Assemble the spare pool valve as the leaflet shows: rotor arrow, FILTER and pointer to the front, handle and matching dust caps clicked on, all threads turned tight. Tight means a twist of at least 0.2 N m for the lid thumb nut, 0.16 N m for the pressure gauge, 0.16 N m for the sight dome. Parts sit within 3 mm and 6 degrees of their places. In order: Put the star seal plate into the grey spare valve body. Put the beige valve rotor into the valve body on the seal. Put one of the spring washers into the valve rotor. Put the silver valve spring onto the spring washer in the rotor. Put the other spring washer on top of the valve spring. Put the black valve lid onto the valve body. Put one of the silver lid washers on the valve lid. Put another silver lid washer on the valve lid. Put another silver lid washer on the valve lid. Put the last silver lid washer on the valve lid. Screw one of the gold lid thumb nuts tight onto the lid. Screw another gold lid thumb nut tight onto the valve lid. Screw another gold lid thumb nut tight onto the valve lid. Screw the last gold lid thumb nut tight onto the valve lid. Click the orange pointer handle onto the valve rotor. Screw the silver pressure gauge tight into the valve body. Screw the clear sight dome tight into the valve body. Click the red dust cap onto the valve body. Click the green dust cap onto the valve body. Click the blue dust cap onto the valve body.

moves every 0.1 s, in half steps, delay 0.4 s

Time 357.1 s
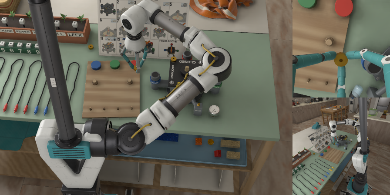C555 R486818509500600501596500472019t500483699i514508699m487508699e556754454

R592478444499476497500
R578492454499480497500
R558508464499484497500
R536520477
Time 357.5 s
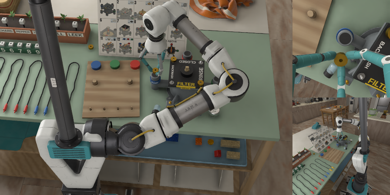C555 R506809497499600501599501489019t500483699i514508699m487508699e567761436

R518522486
R504514495498498499500
R499506497
Rm513490495
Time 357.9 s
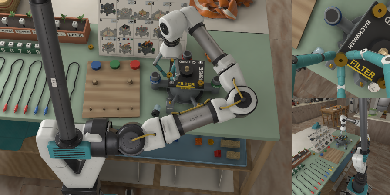C555 R518811491500600501600500500019t500483699i514508699m487508699e571767426

hold
hold
hold
hold
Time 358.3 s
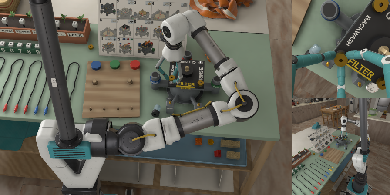C555 R518812490500600500600500500019t500483699i514508699m486508699e572768426

R498500499
R498504499
R498506499
R499508497
R497508496
R497510496
R496510498
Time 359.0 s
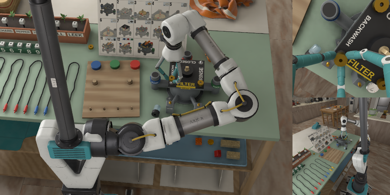C555 R518813491500600500600500500019t500483699i513508699m486508699e572768426

R498510499
R498508499
hold
Ri487490495m513489495
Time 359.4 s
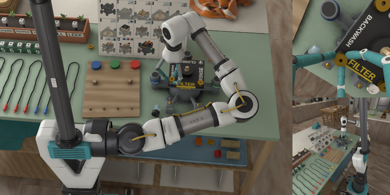C555 R518815490500600500600500500019t500483699i513508699m486508699e572769425

hold
hold
R496502498t500506499i494495498m506495498
Rt500501500i499500500m500501500
